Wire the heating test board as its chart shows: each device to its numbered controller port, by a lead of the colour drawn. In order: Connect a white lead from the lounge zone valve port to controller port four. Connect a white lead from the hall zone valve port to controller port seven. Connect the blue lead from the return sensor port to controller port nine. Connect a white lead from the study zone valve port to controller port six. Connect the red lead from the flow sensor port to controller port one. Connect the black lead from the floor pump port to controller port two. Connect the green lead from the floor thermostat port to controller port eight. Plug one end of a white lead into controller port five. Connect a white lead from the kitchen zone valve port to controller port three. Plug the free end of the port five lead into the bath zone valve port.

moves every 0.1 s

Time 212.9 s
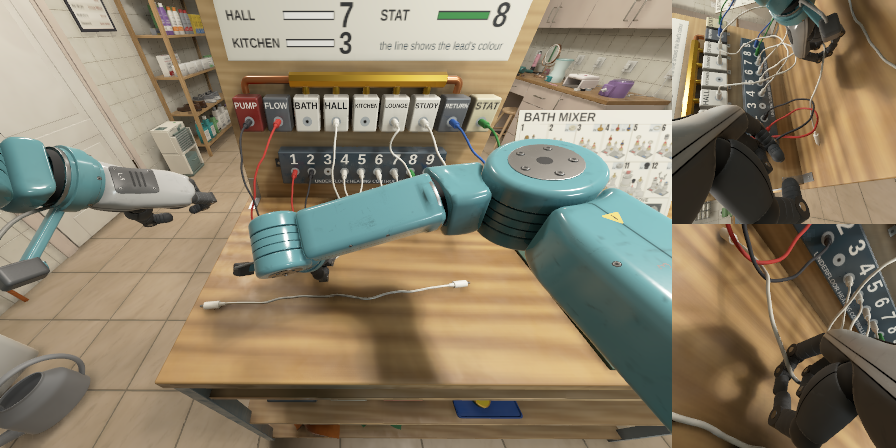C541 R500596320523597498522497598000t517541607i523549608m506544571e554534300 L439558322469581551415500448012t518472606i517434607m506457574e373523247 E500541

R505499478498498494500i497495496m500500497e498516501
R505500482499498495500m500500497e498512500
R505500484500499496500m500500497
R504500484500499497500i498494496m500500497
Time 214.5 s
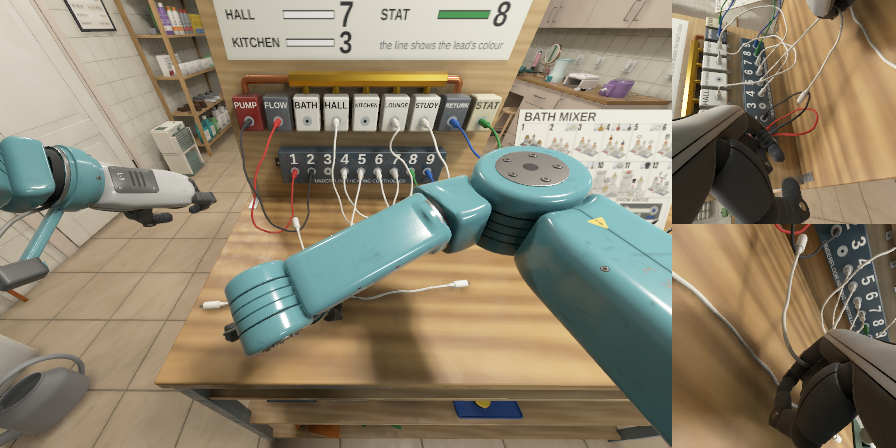C541 R506595302538593497515497599000t516542607i519551608m507545563e552534299 L439558322469581551415500448012t518472606i517434607m506457574e372523247 E500541

hold
hold
hold
hold
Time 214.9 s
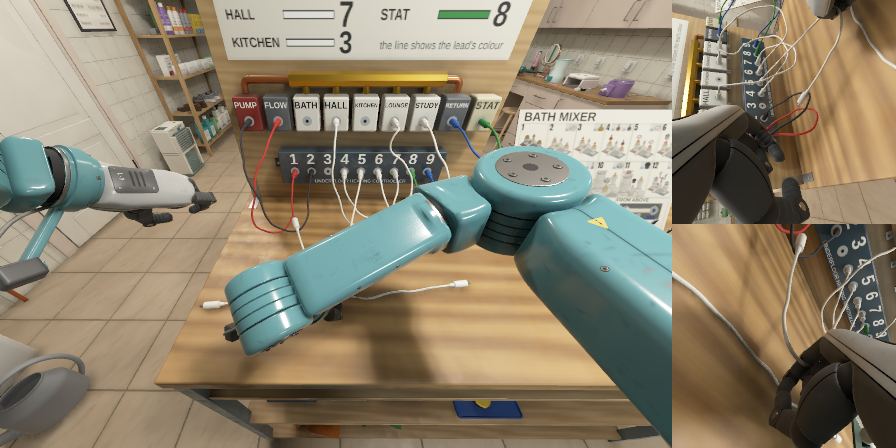C541 R506595302538593497515497599000t516542607i519551608m507545563e552534299 L439558322469581551415500448012t518472606i517434607m506457574e372523247 E500541

hold
hold
hold
hold
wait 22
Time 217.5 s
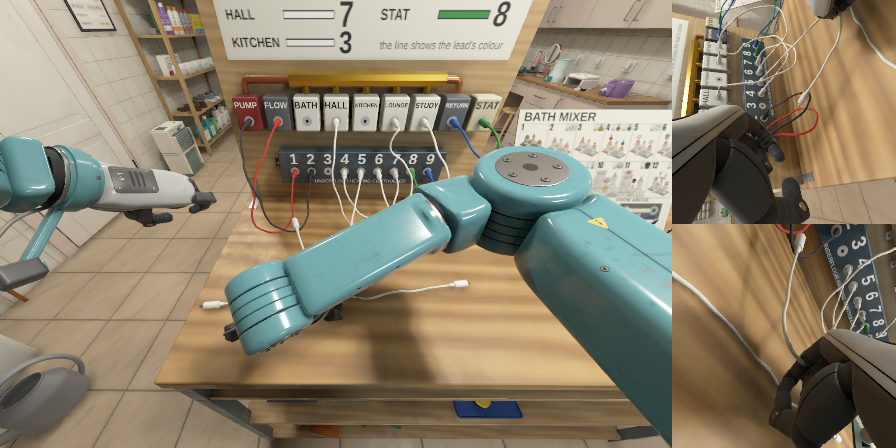C541 R506595302538593497515497599000t516542607i519551608m507545563e552534299 L439558322469581551415500448012t518472606i517434607m506457574e372523247 E500541

R499494498500498500500
R500486499
R501476500501497500500e505482499
R502470501501496500500e506473497
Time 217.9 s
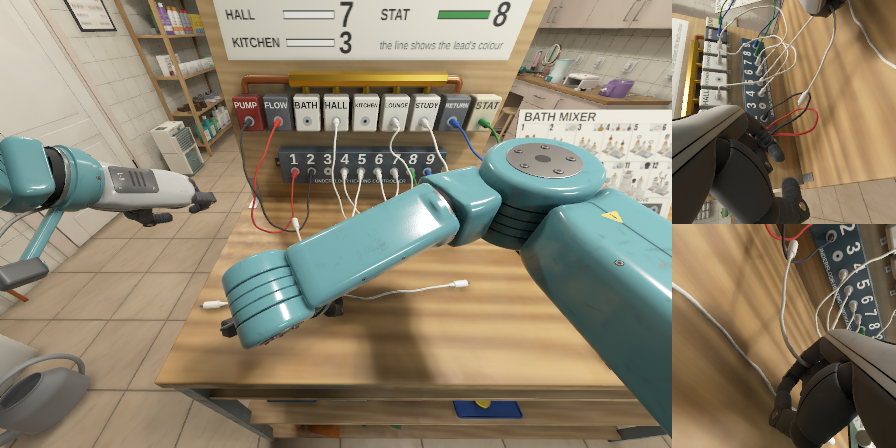C541 R506590302537593497513498599000t516541607i519551608m507545563e553531299 L439558322469581551415500448012t518472606i517434607m506457574e372523247 E500541

R502467501500496500500e506463494
R503468501500496499500e505459491
R505469500500495498500e506459489
R506470499500495498500e507462487
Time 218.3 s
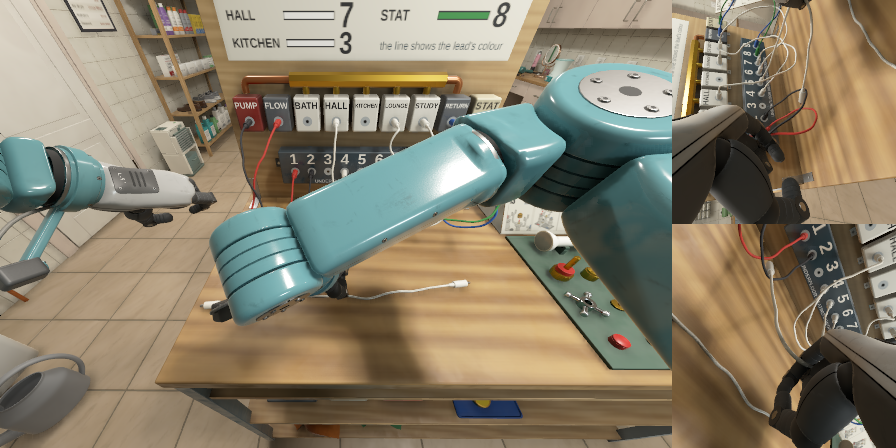C541 R508577303539592500507498600000t516541607i519551608m507545562e556515296 L439558322469581551415500448012t518472606i517434607m506457574e373523247 E500541

R506471498500496498500e507465486
R506472498500496497500e507467485
R504476498500496498500e507474487
R503482497500497499500e505482490
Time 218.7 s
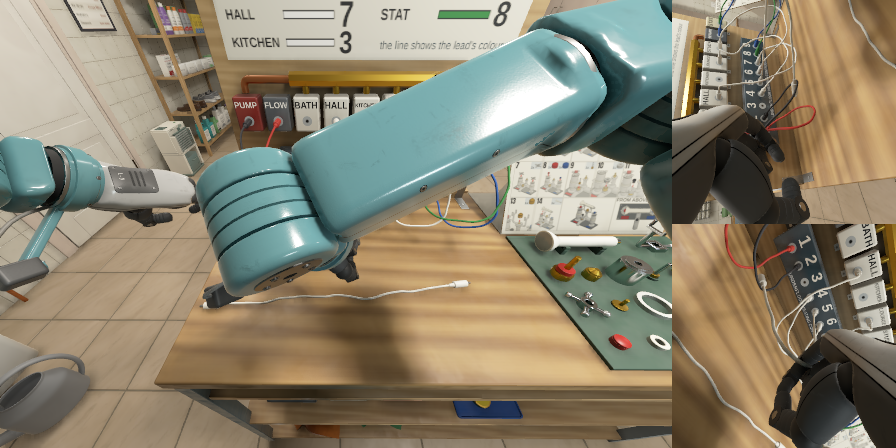C541 R510567302541591502501498600000t516541607i519551608m507545563e559502290 L439558322469581551415500448012t518472606i517434607m506457574e373523247 E500541

R501491497501498499500e501490494
R500496497
hold
hold
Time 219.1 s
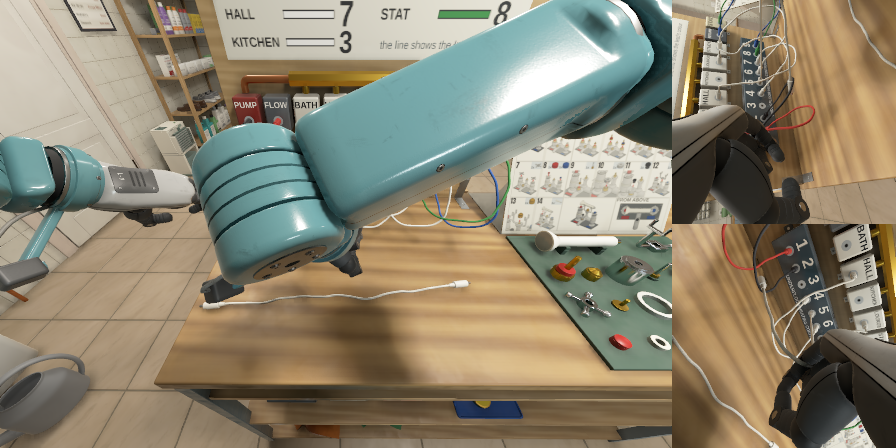C541 R511563302542591502499498600000t516542607i519551608m507545563e560500289 L439558322469581551415500448012t518472606i517434607m506457574e372523247 E500541

hold
hold
hold
hold
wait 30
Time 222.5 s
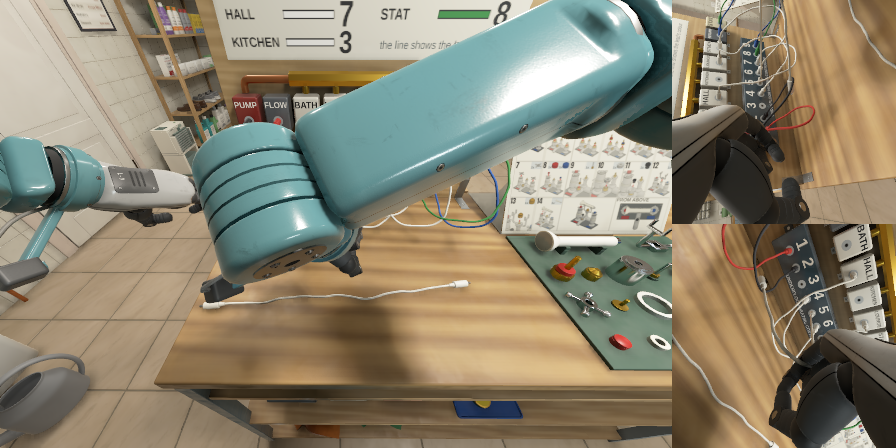C541 R511563302542591502500498600000t516542607i519551608m507545563e560500289 L439558322469581551415500448012t518472606i517434607m506457574e372523247 E500541

R496496502e496496497
R493492507e496491494
R490488512e494487491
R488486517e492491493
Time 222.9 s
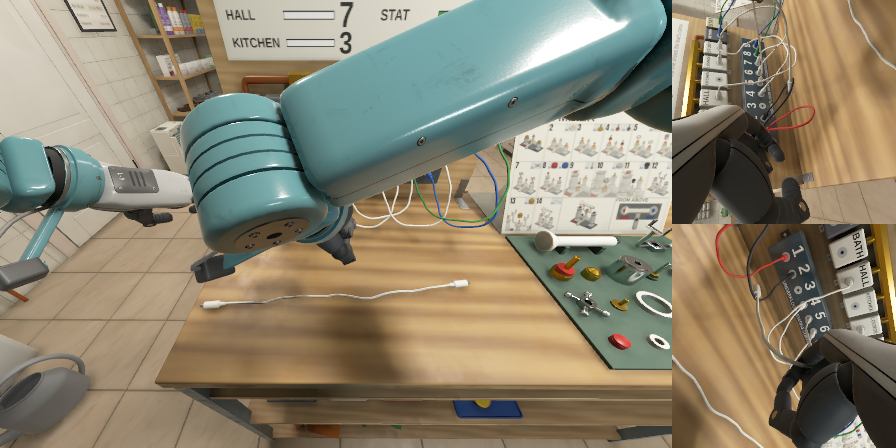C541 R508560306542591502499498600000t516541607i519551608m507545562e558497287 L439558322469581551415500448012t518472606i517434607m506457574e373523247 E500541

R487484520
R487484521
R488482520
R489481519502499500500
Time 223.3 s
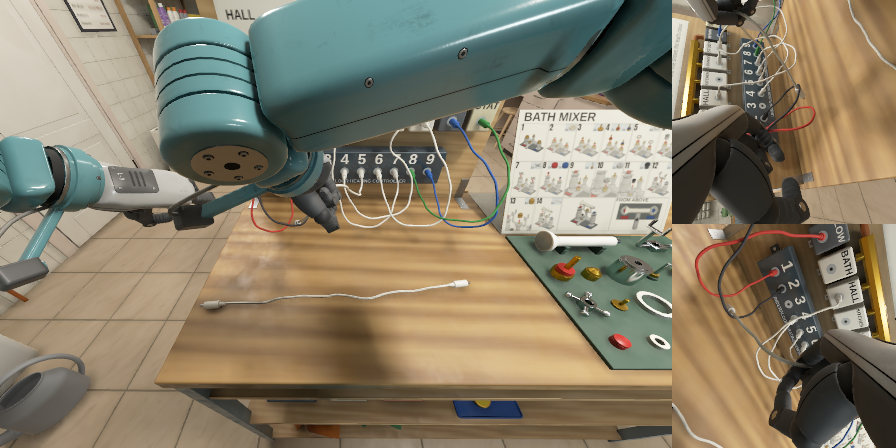C541 R503553314542591503499497600000t516541607i519551608m507545562e555496286 L439558322469581551415500448012t518472606i517434607m506457574e373523247 E500541

R490479517
R491478515501498500500e496500499
R492477514500497500500
R493478514500497500500
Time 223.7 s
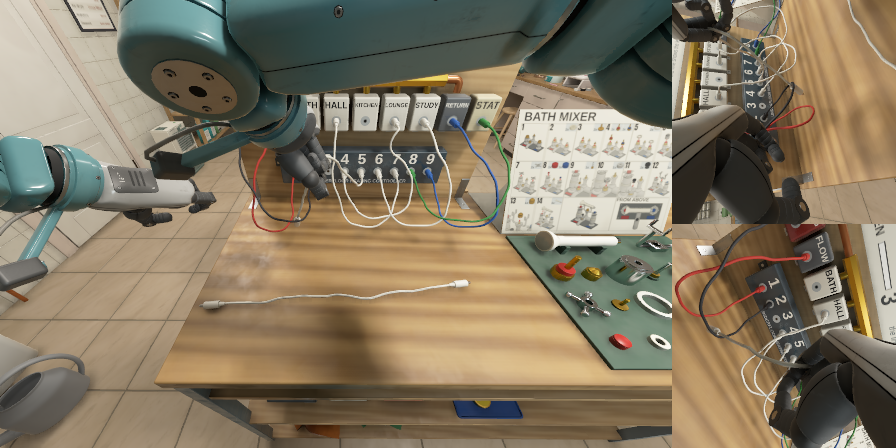C541 R499543321542590505496497600000t516541607i519551608m507545562e553495285 L439557322469581551415500448012t518472606i517434607m506457574e373523247 E500541

R494481511
R495486508
R497492504500499500500
hold
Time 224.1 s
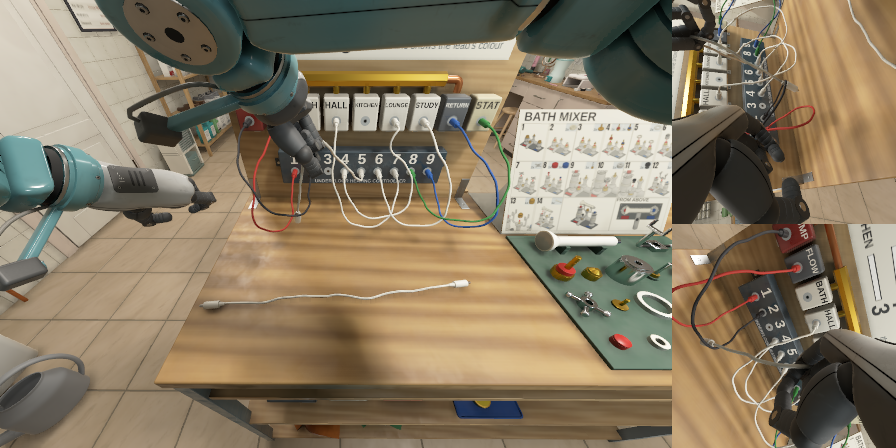C541 R497538324542591505495497600000t516541607i519551608m507545562e551494284 L439557322469581551415500448012t518472606i517434607m506457574e373523247 E500541

hold
R500500500
hold
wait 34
R493497507500498502500
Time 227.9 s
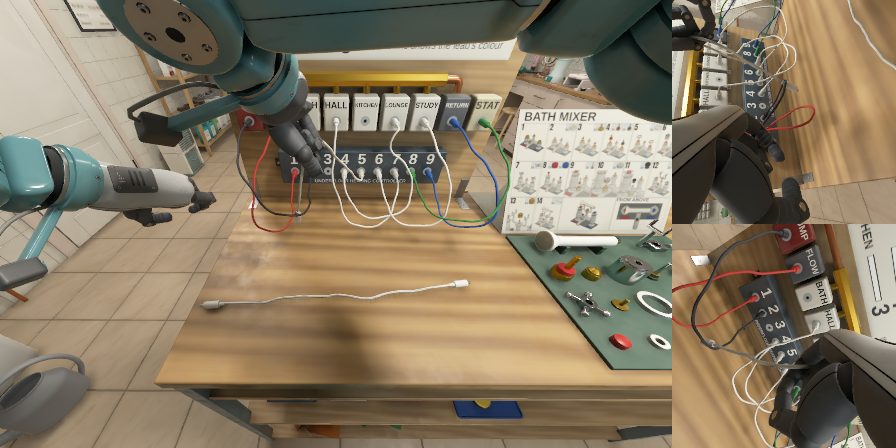C541 R497538324542591505494497600000t516541607i519551608m507545562e551494284 L439557322469581551415500448012t518472606i517434607m506457574e372523247 E500541

R485493514500497503500
R478490521500495504500
R475488523500494505500
R478482522500495505500
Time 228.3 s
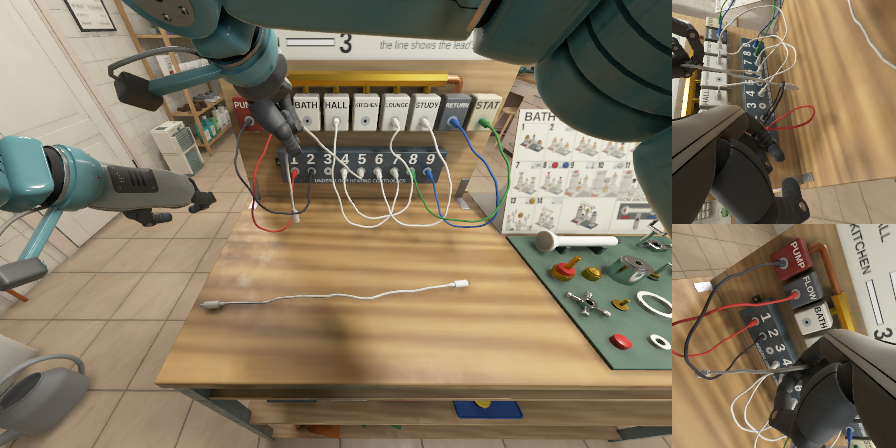C541 R489535331537593507488497599000t516541607i519551608m507545562e545497284 L439557322469581551415500448012t518472606i517434607m506457574e373523247 E500541

R483476518500496504500
R487476513500496503500
R490479509501496502500
R493486504
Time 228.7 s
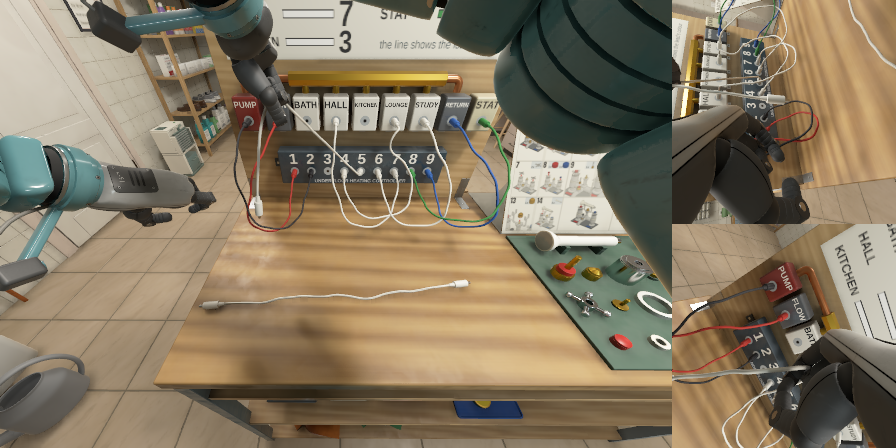C541 R484527338532594507484498599000t516541607i519551608m507545562e538497282 L439557322469581551415500448012t518472606i517434607m506457574e372523247 E500541

hold
hold
hold
hold
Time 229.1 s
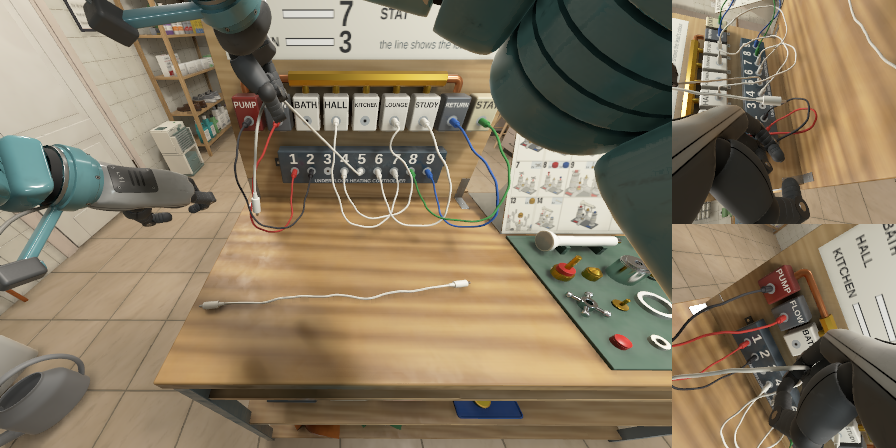C541 R483526338532594508483498599000t516541607i519551608m507545562e537497282 L439557322469581551415500448012t518472606i517434607m506457574e372523247 E500541

hold
hold
hold
hold
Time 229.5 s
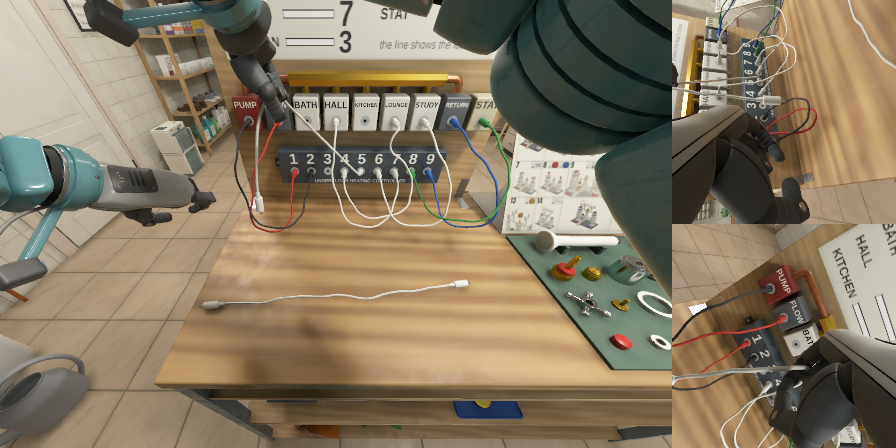C541 R483526339532594508483498599000t516541607i519551608m507545562e537497282 L439557322469581551415500448012t518472606i517434607m506457574e372523247 E500541

hold
hold
hold
hold
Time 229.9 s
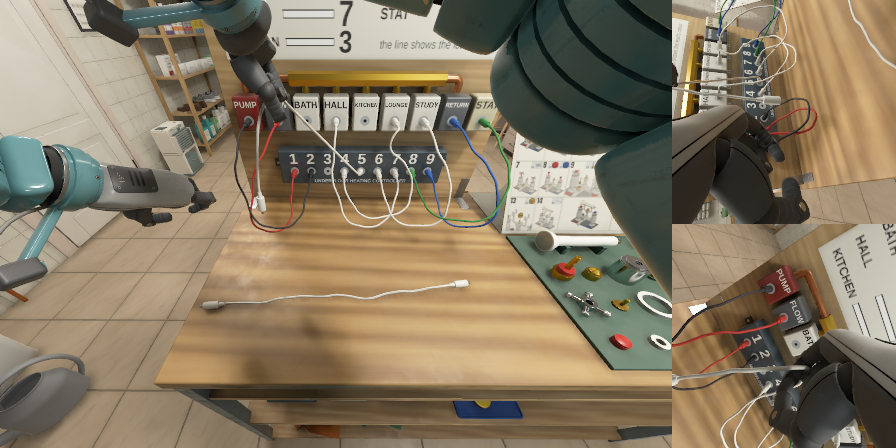C541 R483526339532594508483498599000t516541607i519551608m507545562e537497282 L439557322469581551415500448012t518472606i517434607m506457574e372523247 E500541

hold
hold
hold
hold
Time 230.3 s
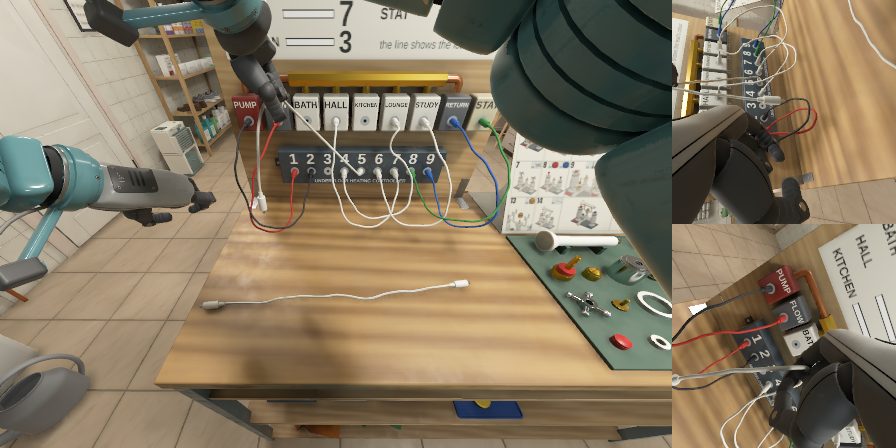C541 R483526339532594508483498599000t516541607i519551608m507545562e537497282 L439557322469581551415500448012t518472606i517434607m506457574e372523247 E500541

hold
hold
hold
hold
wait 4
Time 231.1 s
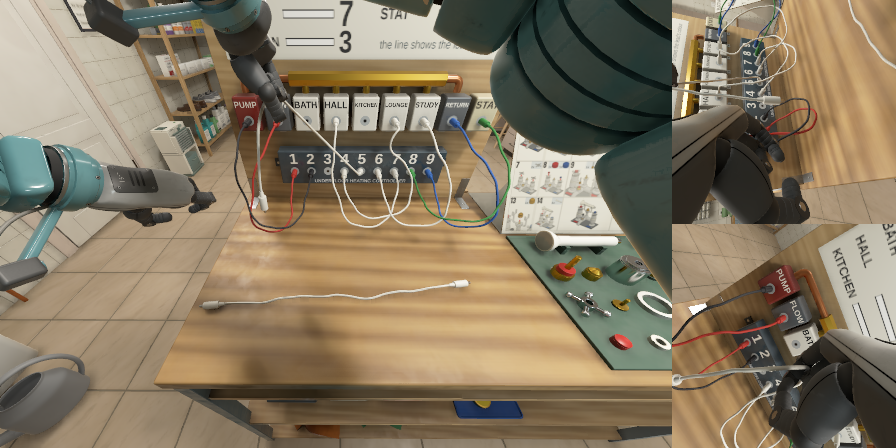C541 R483526339532594508483498599000t516541607i519551608m507545562e537497282 L439557322469581551415500448012t518472606i517434607m506457574e372523247 E500541

hold
hold
hold
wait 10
R501499490501500500500
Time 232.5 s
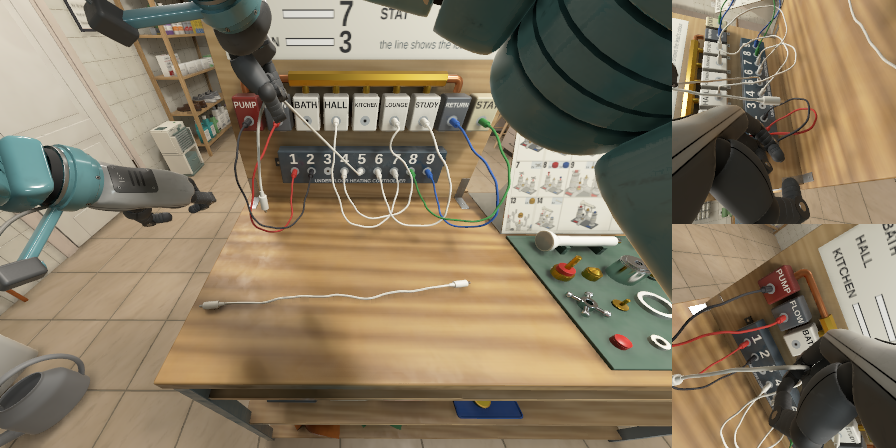C541 R483526339532594508483498599000t516541607i519551608m507545562e537497282 L439557322469581551415500448012t518472606i517434607m506457574e372523247 E500541

R505503481e516490500
R510507471502501499500e522486499
R513511466502502498500
R514519468502503498500
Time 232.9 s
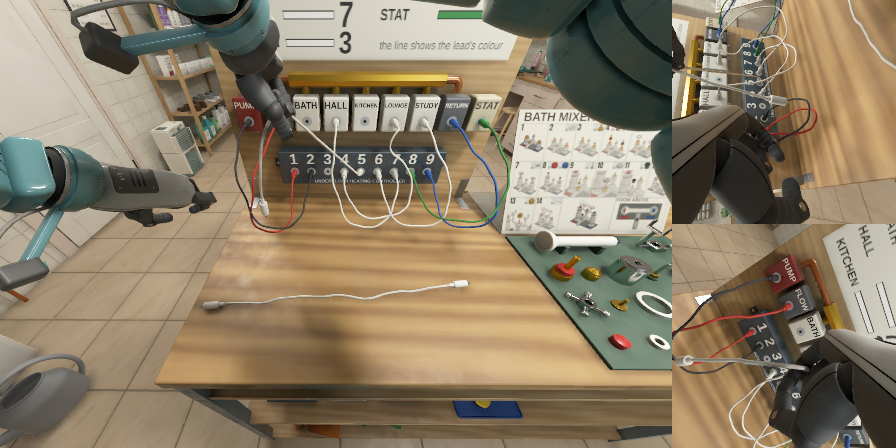C541 R488530329533594508486497599000t516541607i519551608m507545562e545494283 L439558322469581551415500448012t518472606i517434607m506457574e372523247 E500541

R513525473501503498500
R513530478501504498500
R513533482500505498500
R512533487500504499500
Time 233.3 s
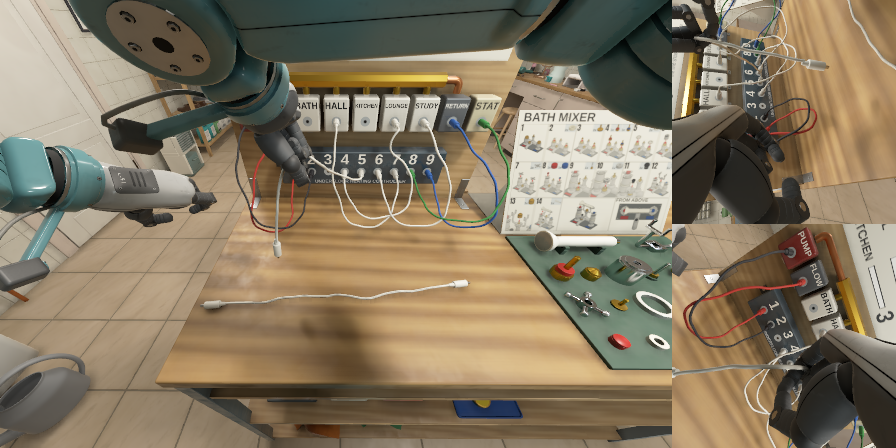C541 R493542320536593507491496600000t516541607i519551608m507545562e551495285 L439558322470581551415501448012t518472606i517434607m506457574e372523247 E500541

R511531490500503499500e505506505
R509528493500503499500e504505504
R507524496
R506523498499501500500e503513509
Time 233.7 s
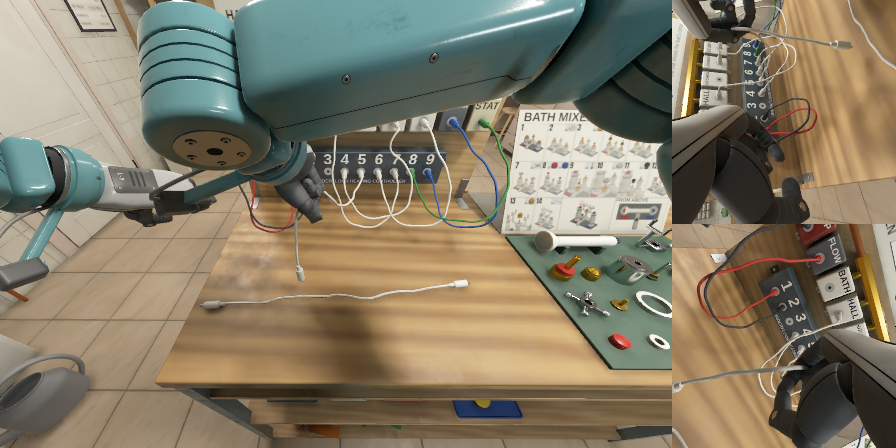C541 R497554317537593506495495600000t516541607i519551608m507545562e553498287 L439558322469581551415500448012t518472606i517434607m506457574e373523247 E500541

R506523498e504515510
R508523498500501500500e506512508
R510523498500501501500e507509506
R514523498
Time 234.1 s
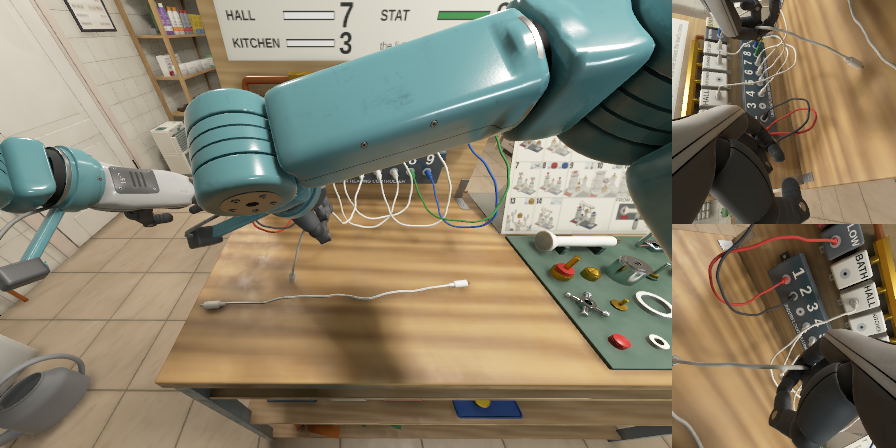C541 R500563316537593505496496600000t516541607i519551608m507545562e555503291 L439558322469581551415500448012t518472606i517434607m506457574e373523247 E500541

R516522498500501501500
R518522497500501502500
R518522497500501502500
R518522498500501502500
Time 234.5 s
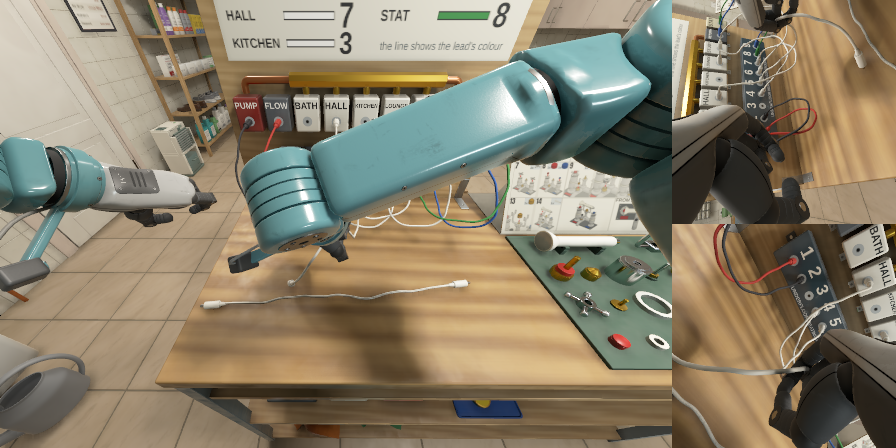C541 R508573315535594505497496600000t516541607i519551608m507545562e562507293 L439558322470581551415500448012t518472606i517434607m506457574e373523247 E500541

R517523498
R518522498500501501500
R519522498499501501500
R520520498499501502500
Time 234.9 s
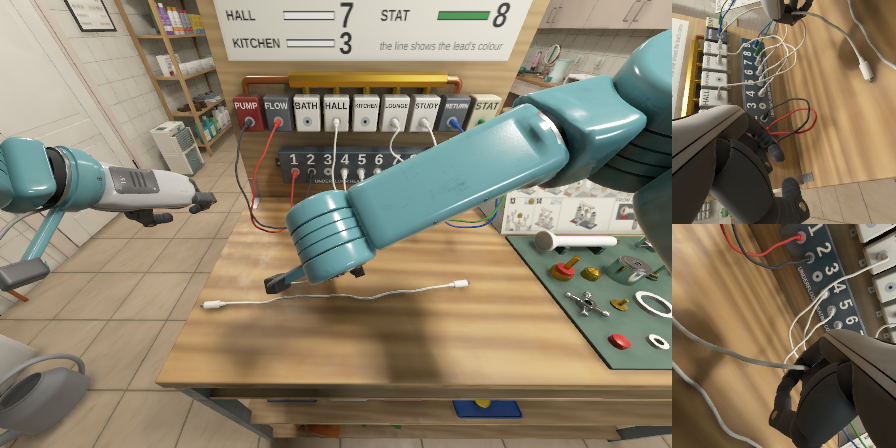C541 R514581315533594505498496600000t516541607i519551608m507545562e568512295 L439558322470581551415500448012t518472606i517434607m506457574e373523247 E500541

R521520499500501502500e518507501
R521519499500500502500
R521518499500500502500 L500500500
R522518499500500502500
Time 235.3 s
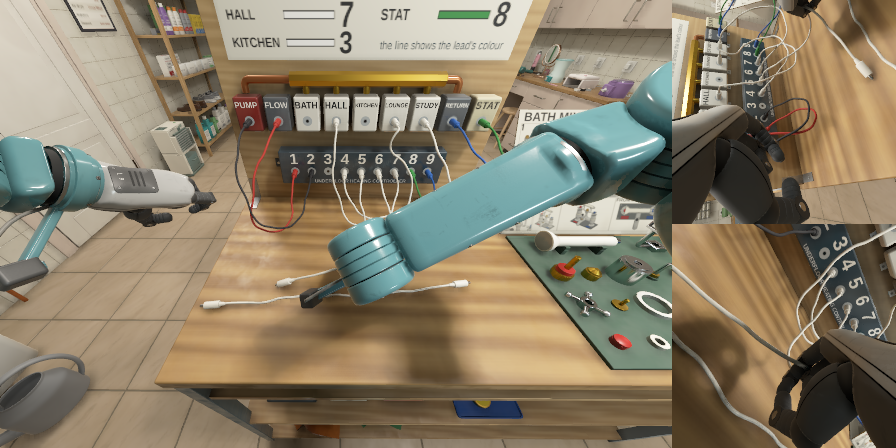C541 R524590314530595504499496600000t516541607i519551608m507545562e576515295 L439557322469581551415500448012t518472606i517434607m506457574e373523247 E500541

R521518499500500502500e523516500
R517515500
R513512500
R507506500
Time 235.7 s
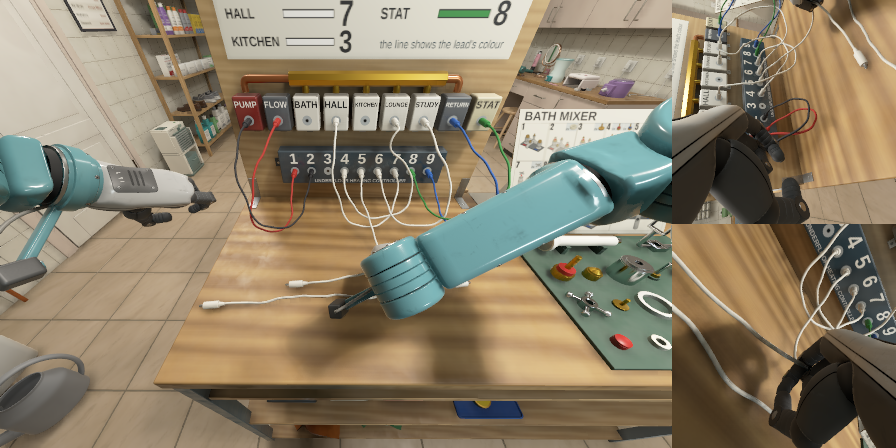C541 R531596313528596504499496600000t516541607i519551608m507545562e584520295 L439557322469581551415500448012t518472606i517434607m506457574e372523247 E500541

hold
hold
hold
hold
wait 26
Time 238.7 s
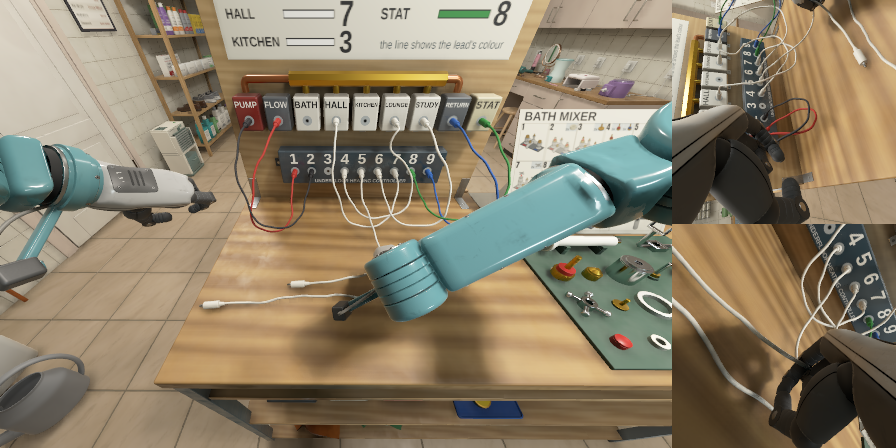C541 R531597313528596504499496600000t516541607i519551608m507545562e584520295 L439557322469581551415500448012t518472606i517434607m506457574e373523247 E500541

hold
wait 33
R500500500500500501500
R500500501t502502502i500498502m500500502
R499500502t501487512i497517514m500499507
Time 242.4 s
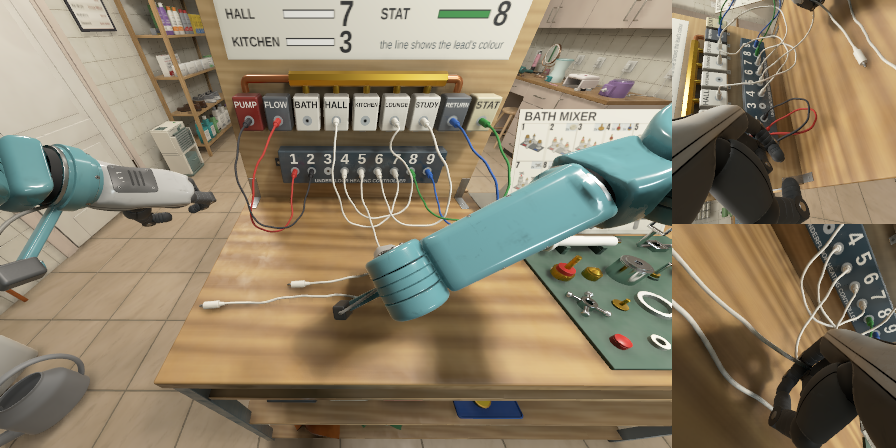C541 R531597314527596504499496600000t517541609i519552610m507545563e585521295 L439557322469581551415500448012t518472606i517434607m506457574e373523247 E500541

Rt496470516i496532516m500500508
R499499501500499501500t499467513i497537512m500500508
R500499502t500474506i499531503m499501508
R500499502t500485502i499522499m499500507
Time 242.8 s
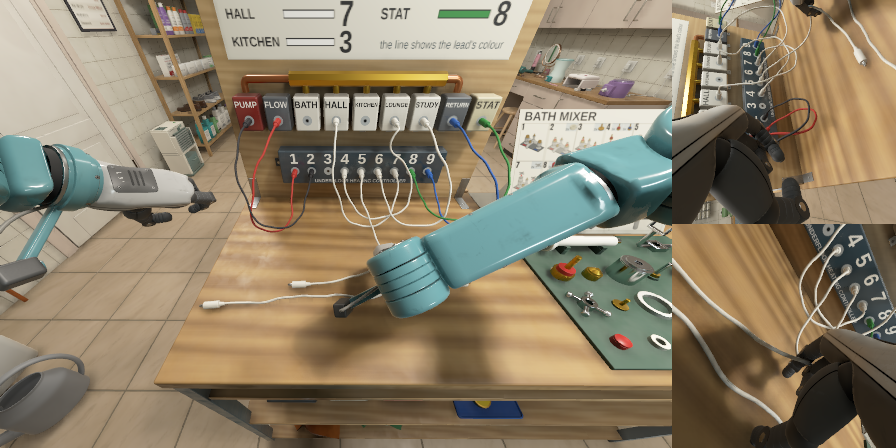C541 R531596314527596504498496600046t516507624i515593625m506544573e585521295 L439557322469581551415500448012t518472606i517434607m506457574e372523247 E500541

R499500502499499500500i500507500m500500504
R499500501499499501500t499497500i500496500m500499500
R499499502i500492501
Ri500494500
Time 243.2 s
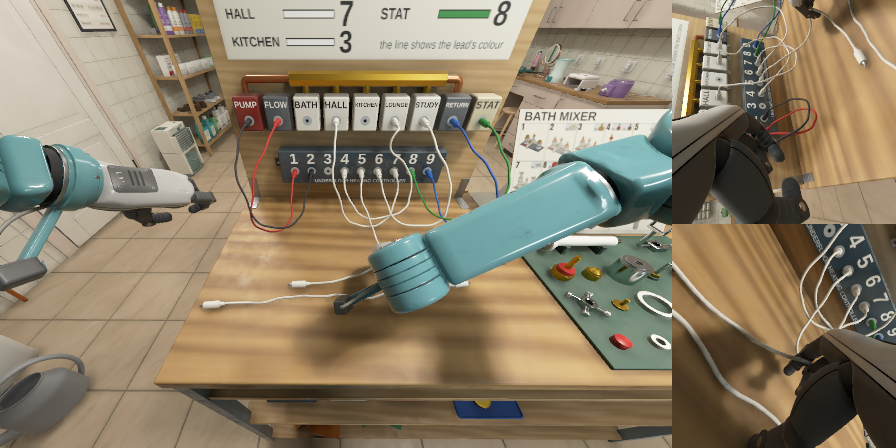C541 R531596315526597504498497600050t515503624i515592625m506543575e586521295 L439557322469581551415500448012t518472606i517434607m506457574e372523247 E500541

R500499502m500500499
R500500502500499501500i500499500
R499500502
R499500501
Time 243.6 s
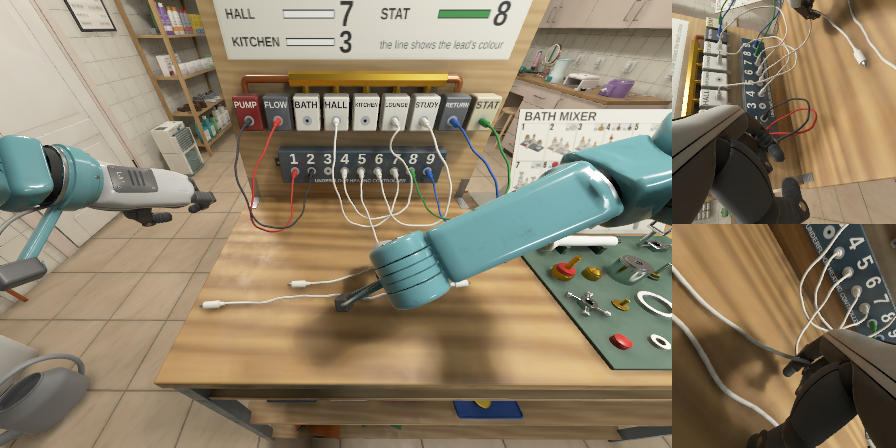C541 R531596316525597504497497600049t515503624i515591625m506543574e586521294 L439557322469581551415500448012t518472606i517434607m506457574e372523247 E500541

R499499501
R499499502500499501500
hold
R500500502
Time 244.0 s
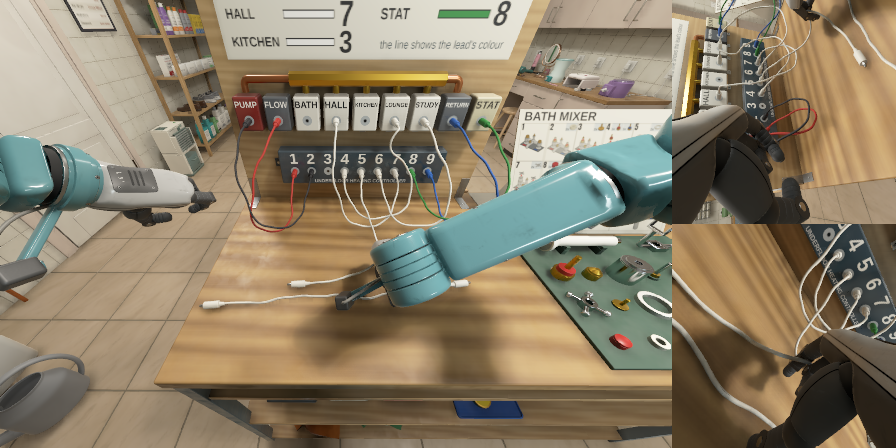C541 R530596316524597504496497600049t515503624i515591625m506543574e587521294 L439557322469581551415500448012t518472606i517434607m506457574e372523247 E500541

R500500502
R499499502499499501500
R499498501
R500493502500499501500
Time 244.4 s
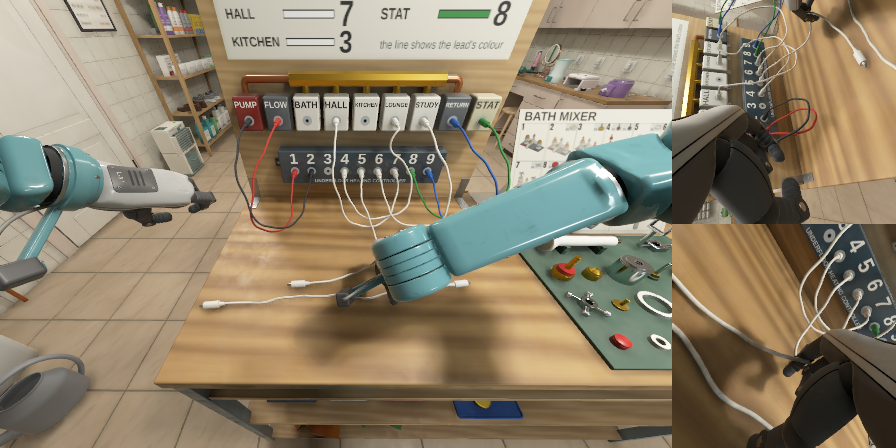C541 R530595317523597503495498600049t515503624i515591625m506543574e588521294 L439557322469581551415500448012t518472606i517434607m506457574e372523247 E500541

R500486504500498501500
R501480505500496502500
R502476505500496502500e513485490
R502474505500496502500e513484488
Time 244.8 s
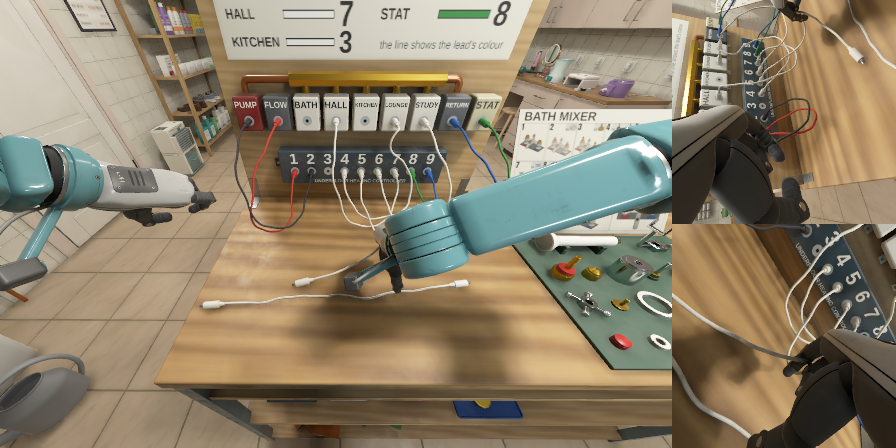C541 R530587319520598505490497599049t515503624i515591625m506543574e592517291 L439557322469581551415500448012t518472606i517434607m506457574e372523247 E500541

R501474505500496502500m500501501
R501478505499496502500
R501483504499497502500i500499500
R501490502
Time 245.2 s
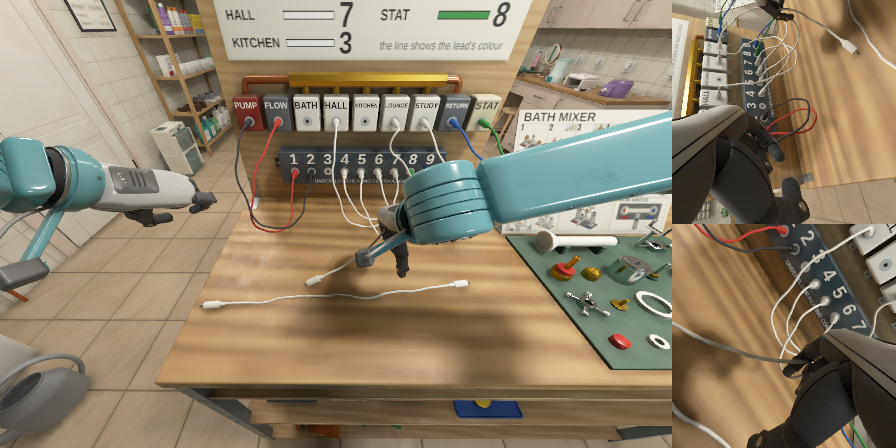C541 R530579321517598505485498599050t515503624i515591625m506544575e596513287 L439558322469581551415500448012t518472606i517434607m506457574e372523247 E500541

hold
hold
hold
Ri499500501
Rm500500499
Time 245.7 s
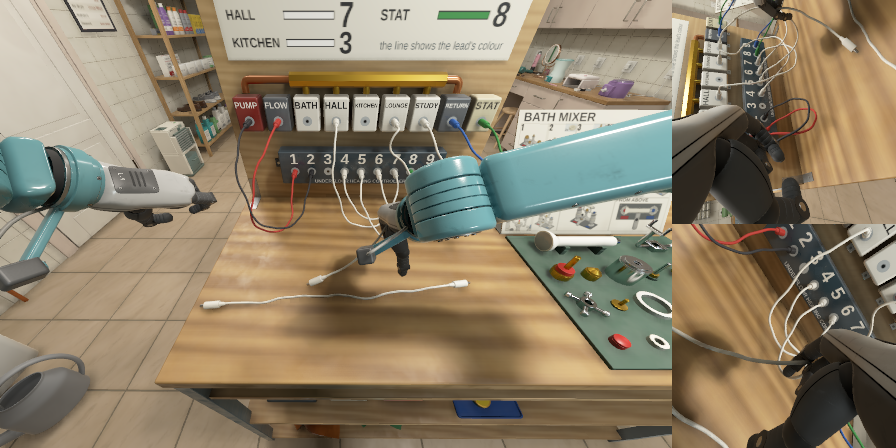C541 R531578321517598505485498599050t515503624i515591626m506544575e597512287 L439558322469581551415500448012t518472606i517434607m506457574e373523247 E500541

R500501500
Ri500498500
hold
Rm500500501
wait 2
Ri501501500m500500501
Rt500496500i502505500m499501511
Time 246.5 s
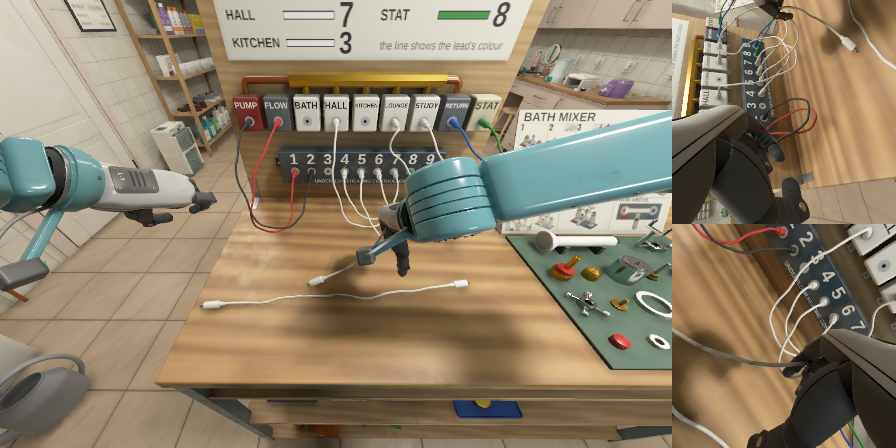C541 R531579321517598505485498599049t515503624i515590626m506543574e597513287 L439558322469581551415500448012t518472606i517434607m506457574e373523247 E500541

Rt500491500i504510500m499510532
Rt500487499i505513499m498538547
Rt500489499i504509499m499560539
Rt500493499m499556521
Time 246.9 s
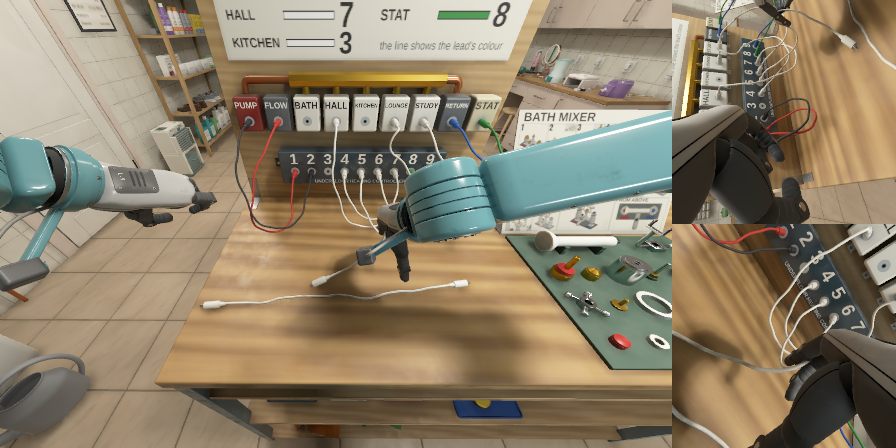C541 R531579321517598505485498599084t515491624i521607624m504572622e597513287 L439558322469581551415500448012t518472606i517434607m506457574e373523247 E500541

Rm500535504
Rm500518498
Rm500505499
Rm500500499
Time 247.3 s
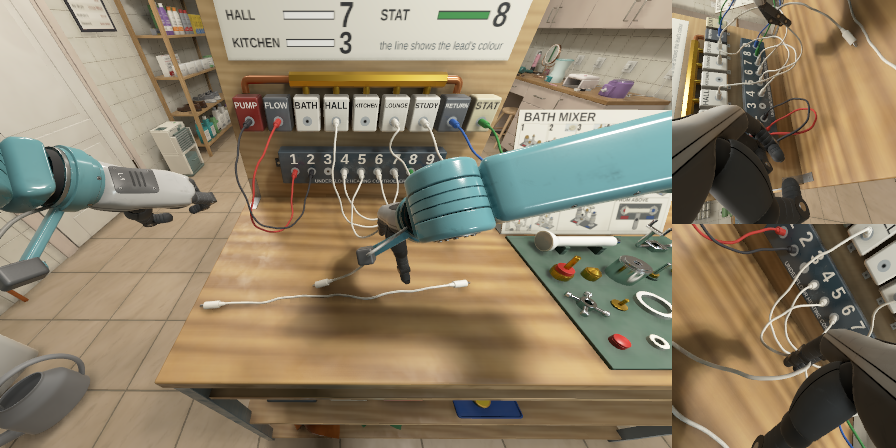C541 R531579321517598505485498599096t515488623i521604625m504610625e597513287 L439558322469581551415500448012t518472606i517434607m506457574e373523247 E500541

Rm500497500
Rt514508502i501507497m500501500
Rt544534499i503520490m500512498
Rt559565483i504528483m500527492
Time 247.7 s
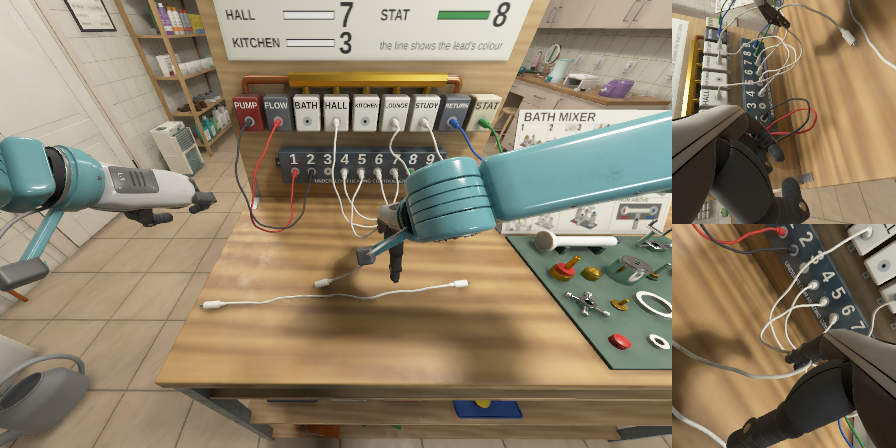C541 R531579321517598505485498599095t543504625i522614621m504614624e597513287 L439558322469581551415500448012t518472606i517434607m506457574e373523247 E500541

Rt544587462i505535474m500537483
Rt500588452i503522482m500532481
Ri502512489m500516488
Rt480528483i501503497m500506494
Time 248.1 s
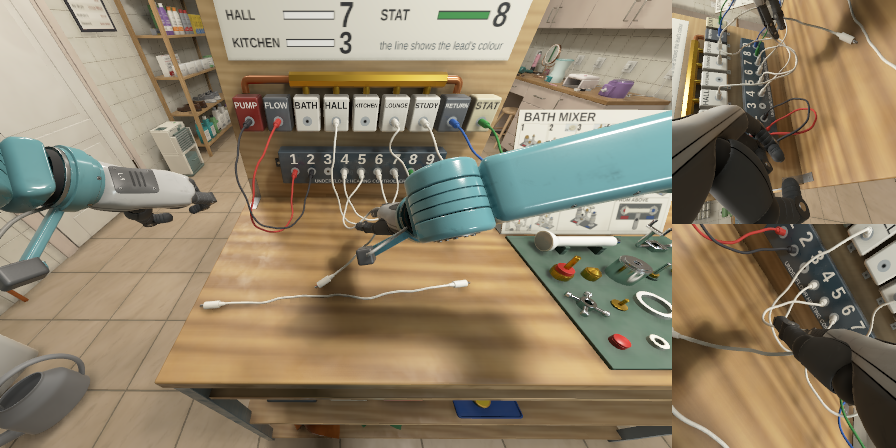C541 R531579321517598505485498599031t562599578i526641601m504649606e597513287 L439558322469581551415500448012t518472606i517434607m506457574e373523247 E500541

Rt490507496i501498502m500495504
Rt496495508i502488510m500460520
Rt491487515i502479516m501407506
Rt483480516i502476516m501399460
